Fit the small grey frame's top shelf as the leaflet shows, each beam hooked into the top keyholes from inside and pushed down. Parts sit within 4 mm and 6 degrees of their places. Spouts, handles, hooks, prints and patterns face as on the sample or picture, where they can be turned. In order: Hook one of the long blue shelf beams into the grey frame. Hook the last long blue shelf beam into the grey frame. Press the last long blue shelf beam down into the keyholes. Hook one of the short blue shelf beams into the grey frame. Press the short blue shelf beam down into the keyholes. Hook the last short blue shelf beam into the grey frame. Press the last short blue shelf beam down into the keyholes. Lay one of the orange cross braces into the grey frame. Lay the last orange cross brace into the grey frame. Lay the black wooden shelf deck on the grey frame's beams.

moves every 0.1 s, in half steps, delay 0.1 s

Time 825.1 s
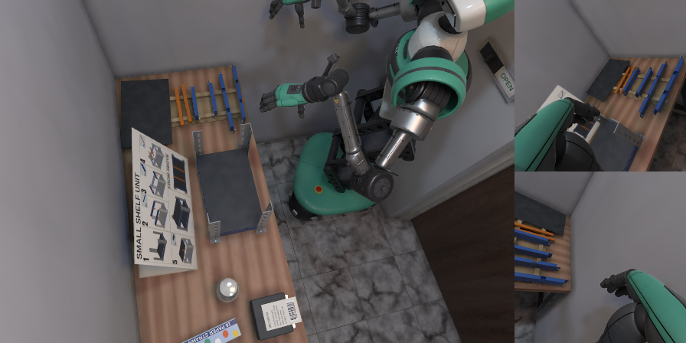C565 R552729502501600500405501531096t515488623i521606624m504606625r487607622l472604602e625741526 L543719401500600500595500468096t515512623i521394624m504394625r487393622l472396602e608728346

hold
R500494500 L500494500
R500480500e502484490 L500480500e502478499
R502462500e504468483 L502462500e505458497
R502448499e504454483 L502446499e505444495
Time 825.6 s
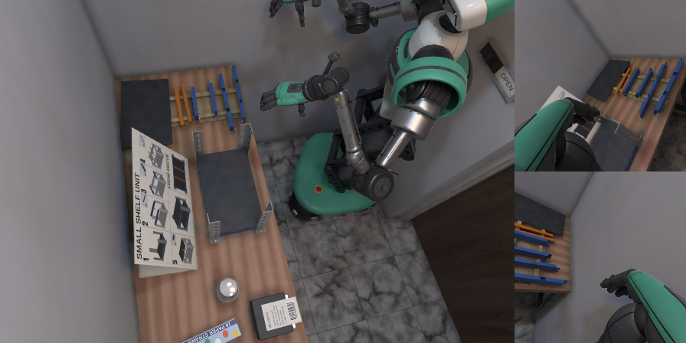C565 R552726502500600500405501531096t515488623i521606624m504606625r487607622l472604602e625740526 L543716401500600500595500468096t515512623i521394624m504394625r487393622l472396602e608726346

R502448499e502454486 L502446499e501444496
R500452500e501456488 L500452500e501450496
R500460502e505460489 L500460502e504456499
R500464502e507462489 L498464501e507458498
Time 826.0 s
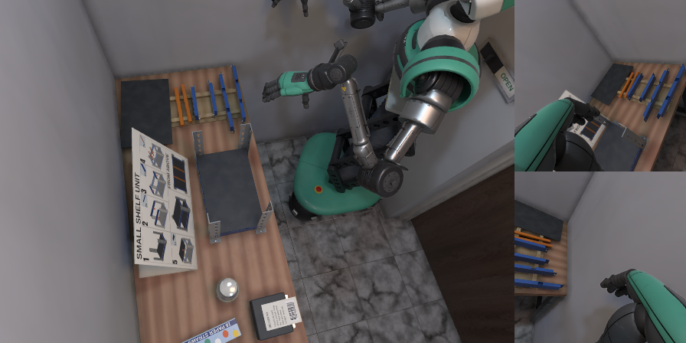C565 R552715502500600500405500531096t515488623i521606624m504606625r487607622l472604602e625730522 L543705401500600500595500468096t515512623i521394624m504394625r487393622l472396602e608714345

R500470500e509466488 L498470501e509460498
R500484500e509482488 L500486500e509476498
L502496500
R500504500
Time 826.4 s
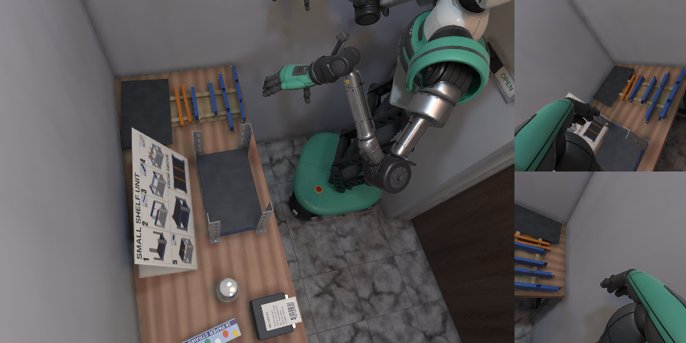C565 R552710502500600500405500531096t515488623i521606624m504606625r487607622l472604602e627723520 L543700401500600500595500468096t515512623i521394624m504394625r487393622l472396602e610706344

hold
hold
hold
R500496494501496502500
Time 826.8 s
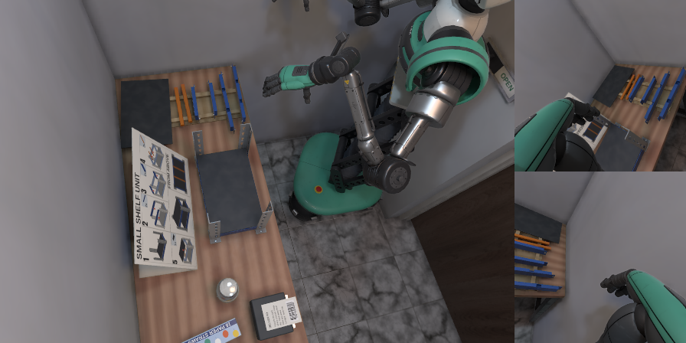C565 R552711502500600500405500531096t515488623i521606624m504606625r487607622l472604602e627724520 L543701401500600500595500468096t515512623i521394624m504394625r487393622l472396602e610706344

R496494476505486505500e498496514
R492498450508474510500e499490535
R495510424507460512500e503484552
R505528406506450510500e508478564
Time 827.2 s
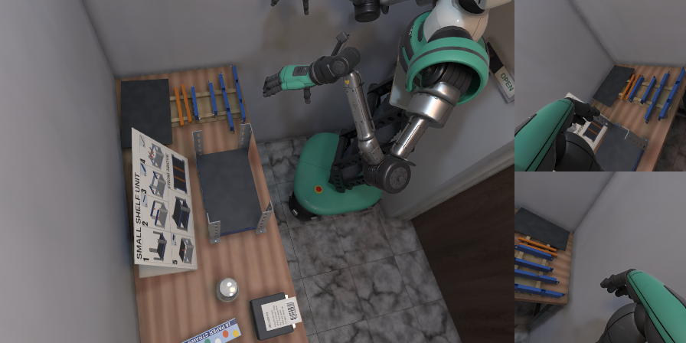C565 R550711495495600504402494518096t515488623i521606624m504606625r487607622l472604602e627722523 L543701401500600500595500468096t515512623i521394624m504394625r487393622l472396602e610707344

R525552403501446502500e513476569
R543568412498450493500e516476566
R500498502498500500500
hold
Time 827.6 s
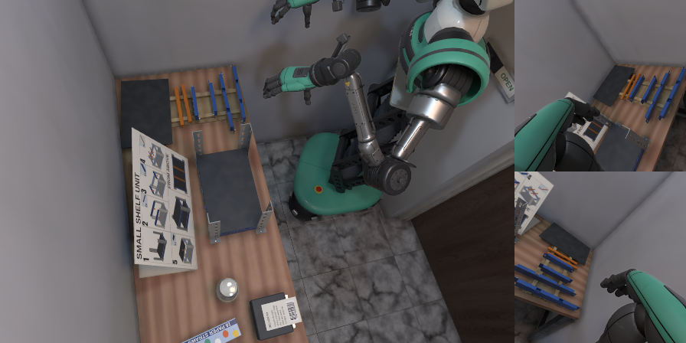C565 R552715483491600505400491497096t515488623i521606624m504606625r488607622l472604602e628719531 L543701400500600500595500468096t515512623i521394624m504394625r487393622l472396602e610706344

hold
hold
hold
hold
B502504506
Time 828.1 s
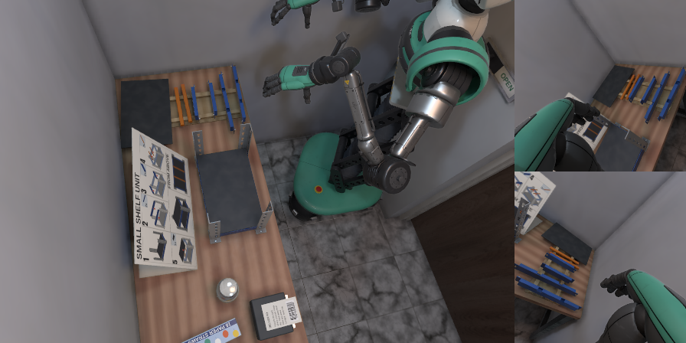C565 R552715483492600504400492496096t515488623i521606624m504606625r488607622l472604602e628720531 L543700401500600500595500468096t515512623i521394624m504394625r487393622l472396602e610706345

B507510516
B512519529
B516527541
B520534553
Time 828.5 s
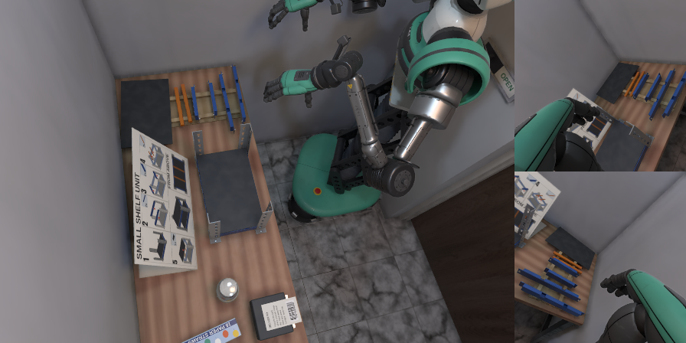C565 R548715476491600503401492492096t515488623i521606624m504606625r488607622l472604602e621720526 L543700394499600500596500472096t515512623i521394624m504394625r487393622l472396602e611706339

B524540562
B527544569
B528548574
B529550578
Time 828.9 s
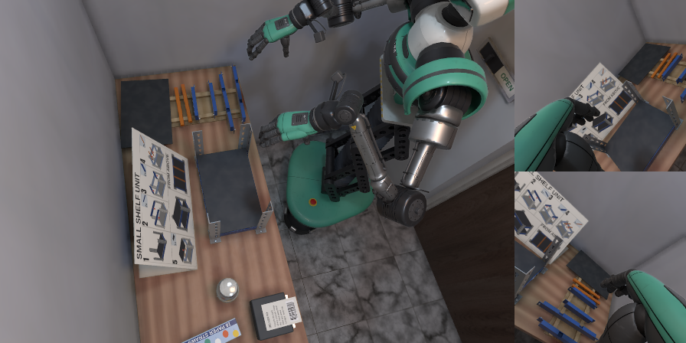C565 R531715442491600502404492475096t515488623i521606624m504606625r488607622l472604602e595720504 L540700360500600500599500489096t515512623i521394624m504394625r487393622l472396602e618706319

B529551579
B529550578
B528548574
B526545569
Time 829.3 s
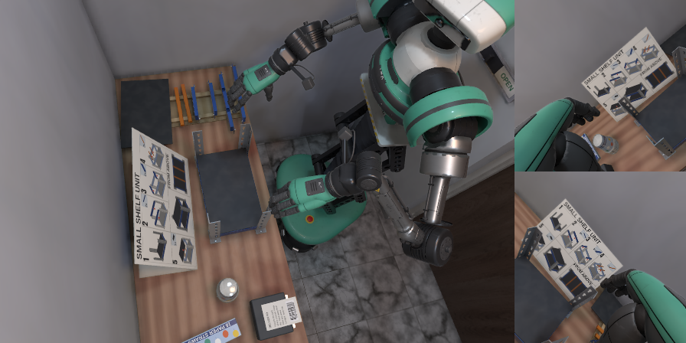C565 R519715394491600500412492453096t515488623i521606624m504606625r488607622l472604602e567720470 L547701316500600500599500512096t515512623i521394624m504394625r487393622l472396602e632706294

B523540561
B520533552
B516526541
B511518529
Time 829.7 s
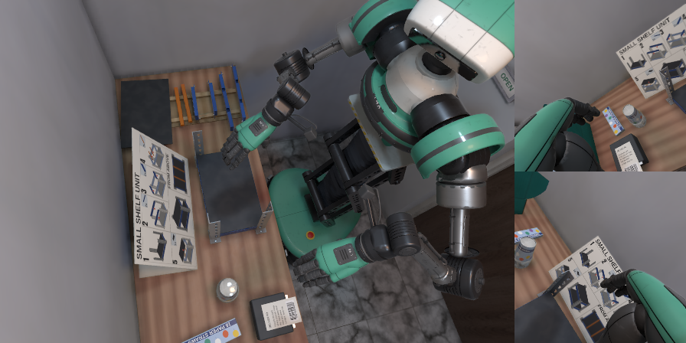C565 R518715353491600499422493438096t515488623i521606624m504606625r488607622l472604602e551720438 L559701282500600500595500530096t515512623i521394624m504394625r487393622l472396602e647706277

B507510516
hold
hold
hold
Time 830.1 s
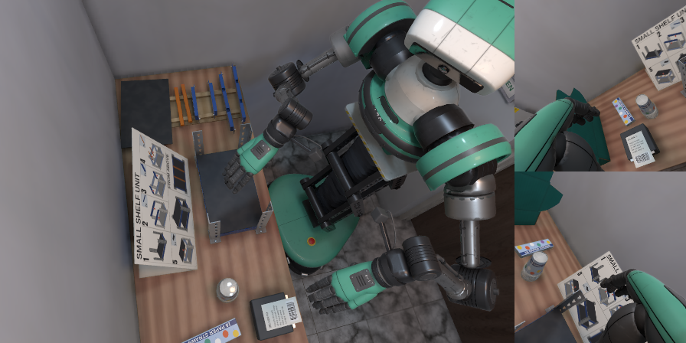C565 R519715341491600499426493434096t515488623i521606624m504606625r488607622l472604602e547720427 L565701272500600500593500536096t515512623i521394624m504394625r487393622l472396602e652706273

hold
hold
hold
hold
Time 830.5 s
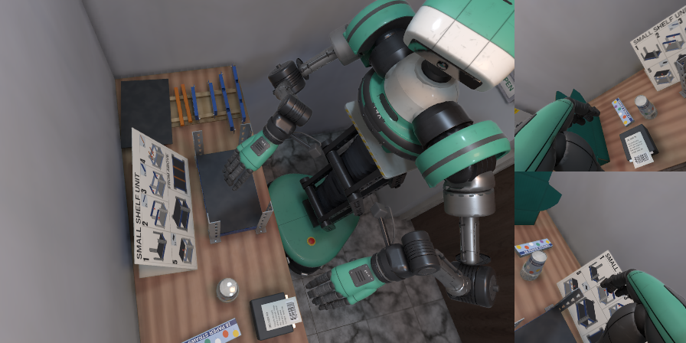C565 R519715343491600498426492434096t515488623i521606624m504606625r488607622l472604602e547720428 L564700274500600500593500536096t515512623i521394624m504394625r487393622l472396602e652706273

hold
hold
R492508523500502500500t500505501i500495501m500495500r500495500l500497502e488494532
R482518545500504500500t500510501i500490501m500489500r500489500l500492504e487496559
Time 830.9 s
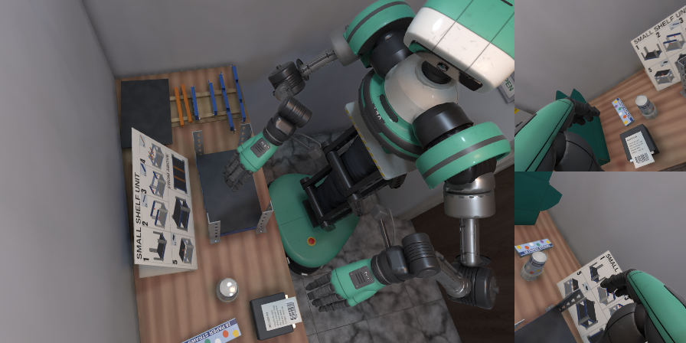C565 R519715342491600498426492434096t515488623i521606624m504606625r488607622l472604602e547720427 L564700274500600500593500536096t515512623i521394624m504394625r487393622l472396602e652706273

R469528571500506498500t500511501i500488501m500488500r500488500l500491504e499510576
R464536586499506498500t500513500i500488500m500488500r500488500l500492504e514518584
R461540595500508498500t500512500i500489500m500488500r500488500l500494503
R463540596500508498500t500512500i500489500m500488500r500488500l501490502
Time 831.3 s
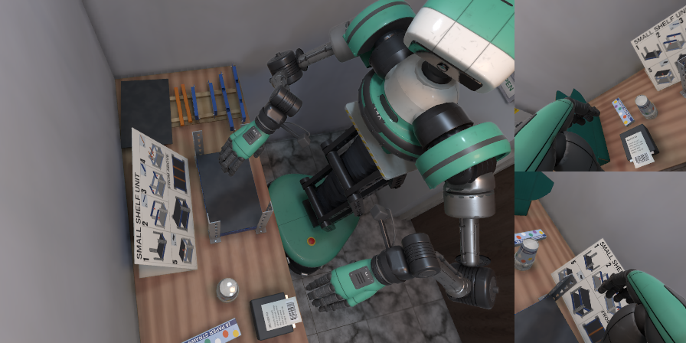C565 R513721356492600498423493437076t515501624i521592626m504593625r488593622l472595607e547721442 L564700273500600500593500536096t515512623i521394624m504394625r487393622l472396602e652706273

R463540596500508498500t500513500i500489500m500488500r500488500l501490501
R465540596500508498500t500511500i500489500m500488500r500488500l500489500
R469540597500508498500t500510500i500488500m500488500r500488500l500488500e540508578
R473540598500508498500t500509500i500494500m500495500r500495500l500488500e547506576
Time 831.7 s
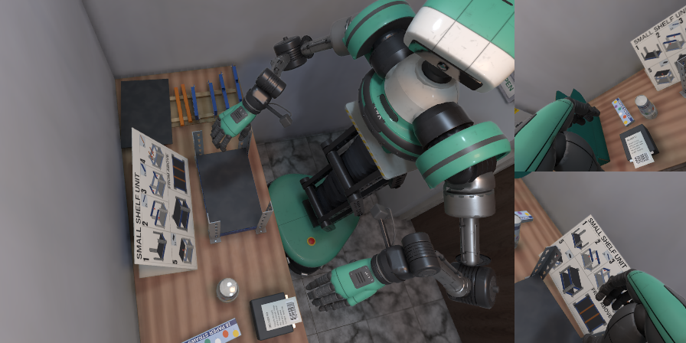C565 R505730376493600499419494441046t515516624i521577626m504577625r488577622l473582609e553724462 L564700274500600500593500536096t515512623i521394624m504394625r487393622l472396602e652706273

R479542598503508497500t500502500i500494500m500495500r500495500l500495500
R483540599502510499500t500503500l500497500
R487542600500510498500t500502499i500497499m500498499
R493542601500508498500t501513497i500493498m500497499
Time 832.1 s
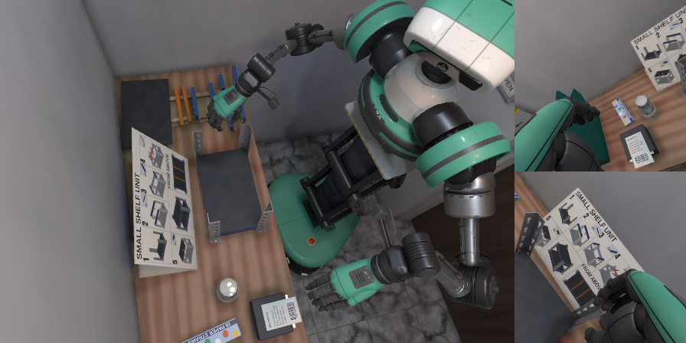C565 R500738397495600500416496447031t515523625i521568626m504569625r488569622l473572609e563723478 L564700274500600500593500536096t515512623i521394624m504394625r487393622l472396602e652706273

R499540601500508498500t500501500i500499500m500499500l500499500
R505540600500508498500t500506499i500497500m500498500
R510542600500508498500t499495502i500504501m500501501
R516542599501508496500e577480545
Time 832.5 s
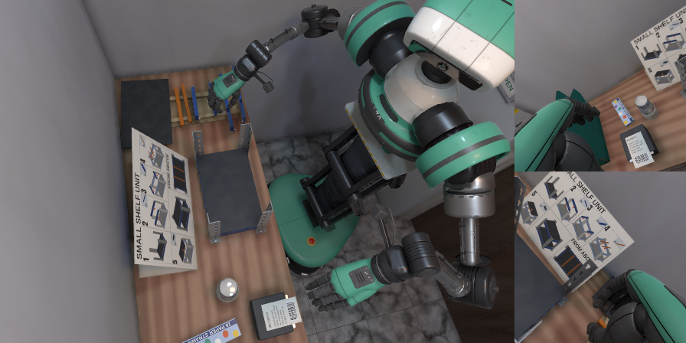C565 R500747418497600499412497452022t516529623i521565625m504567625r488568622l473571609e576717494 L564700274500600500593500536096t515512623i521394624m504394625r487393622l472396602e652706273

R524542599503508497500t500496501e583492530
R528542600502508499500t500499500i500501500e588498520
R530544599500508498500
R531546597501508496500
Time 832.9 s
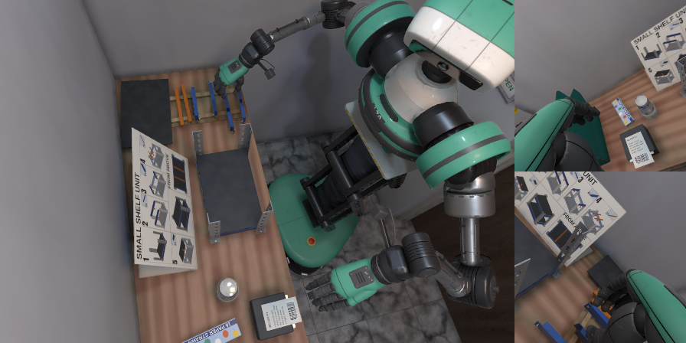C565 R504756439498600500410498457027t515526625i521568625m504568626r488568622l473570609e594714502 L564700274500600500593500536096t515512623i521394624m504394625r487393622l472396602e652706273

R528550594501508496500
R525560589500508498500
R519572579502506499500
R516580568502504499500
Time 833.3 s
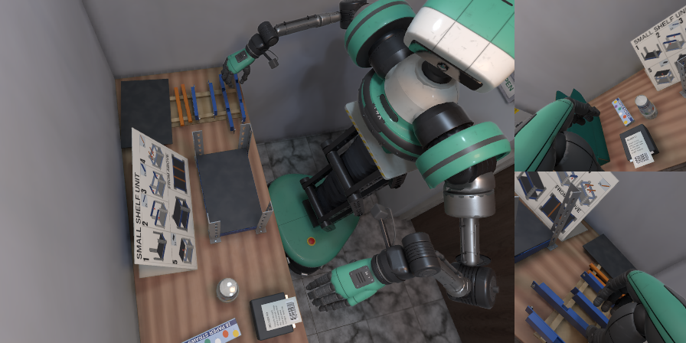C565 R510767459500600499407499462027t515526625i521568625m504568626r488568622l473570609e610715502 L565700274500600500593500536096t515512623i521394624m504394625r487393622l472396602e652706273

R510582550500504498500
R506578534
R501564521
R499546510
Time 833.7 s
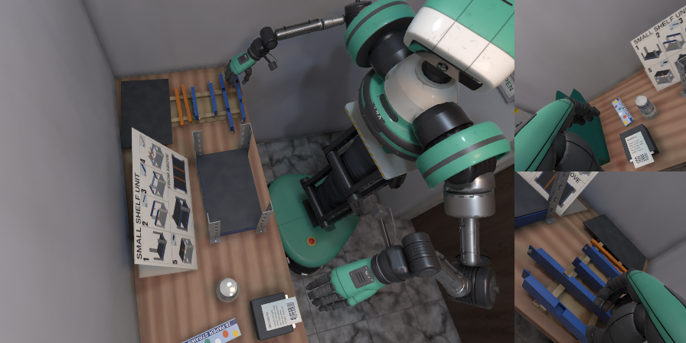C565 R513784471501600499406501465027t515526625i521568625m504568626r488568622l473570609e613716500 L564700274500600500593500536096t515512623i521394624m504394625r487393622l472396602e652706273

R499524504
hold
hold
hold
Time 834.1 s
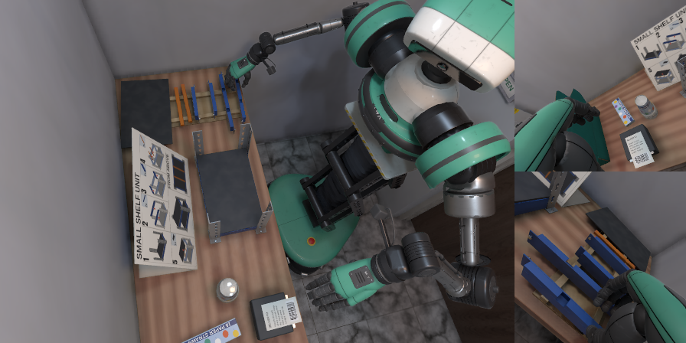C565 R512790472501600500406500465027t515526625i521568625m504568626r488568622l473570609e612718500 L564700274500600500593500536096t515512623i521394624m504394625r487393622l472396602e652706273

hold
R502524499
R503546497
R503548497
R503534497
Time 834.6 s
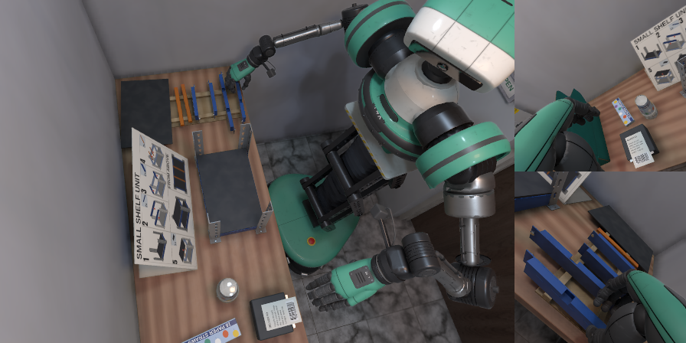C565 R513795472501600500406501465027t515526625i521568625m504568626r488568622l473570609e612719499 L564700274500600500593500536096t515512623i521394624m504394625r487393622l472396602e652706273

R502518499
hold
hold
hold
hold
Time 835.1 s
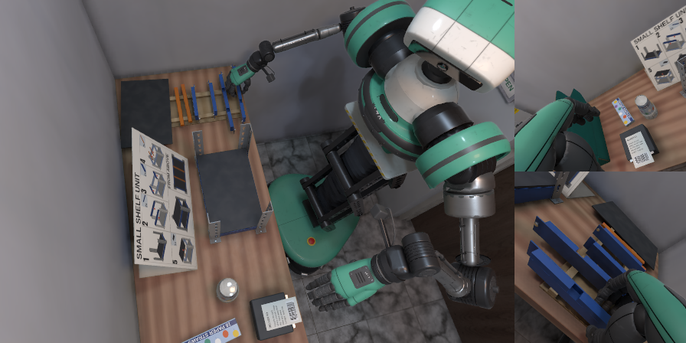C565 R513799471501600500406500465027t515526625i521568625m504568626r488568622l473570609e611721497 L564700274500600500593500536096t515512623i521394624m504394625r487393622l472396602e652706273

Rt500506500i500495500m500494500r500495500l500495500
hold
Rt500505500i500495500m500494500r500495500l500495500
Rt500505500i500495500m500494500r500495500l500495500
Rt500505500i500495500m500494500r500495500l500495500
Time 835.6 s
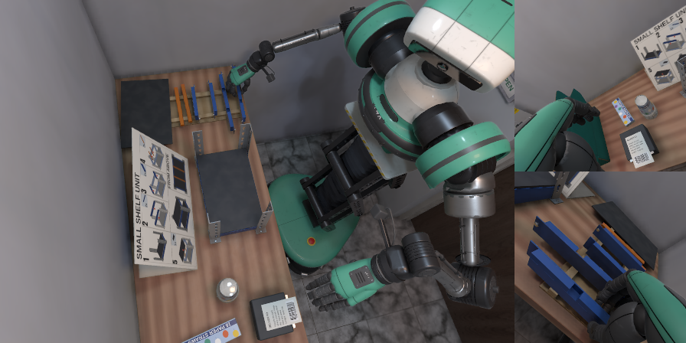C565 R513799471501600500406500465015t515532625i521562625m504562626r488563622l472565609e611721497 L564700274500600500593500536096t515512623i521394624m504394625r487393622l472396602e652706273

Rt500505500i500495500m500494500r500495500l500495500
Rt500502499i500498499m500499499r500494500l500495500
Rt501516494i500492497m500496497r500494500l500494500
Rt503529487i499486494m500493496
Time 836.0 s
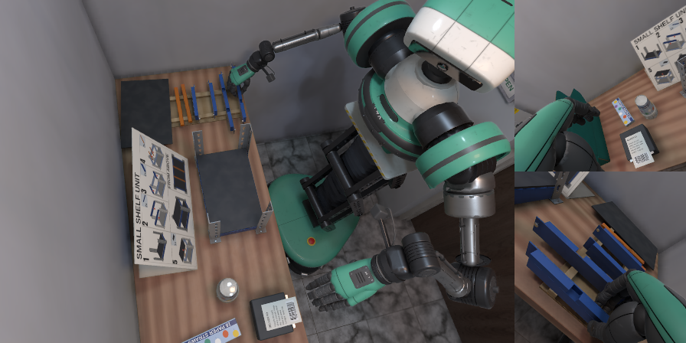C565 R513799471501600500406500465011t515533625i521560626m504558626r488556622l472558609e611721497 L564700274500600500593500536096t515512623i521394624m504394625r487393622l472396602e652706273

Rt505538481i499480492m500489495r501494497
R500490500t504536482i499480491r501493497
R500474500t504535482i498479491
R500454500t503535482r500495498
